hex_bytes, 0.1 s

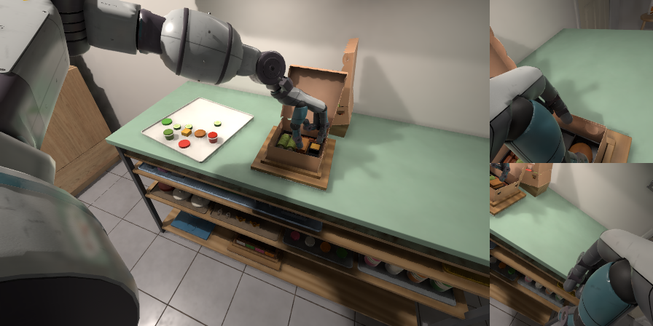R 433 248 7, 0 100 1, 37 -1 93, 22, tips 21 36 153, 30 80 154, 6 79 154. L 200 418 535, 14 93 -33, -93 1 -36, 30, tips 22 -23 153, 22 -92 154, 9 -54 89. Base. Head 44 44. Camera 540, 0 69 72, 100 0 0

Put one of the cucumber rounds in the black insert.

800800800800800800CFF80080080080080080080080080082580579C800800800BE3800800800800800800800800800800800800800800
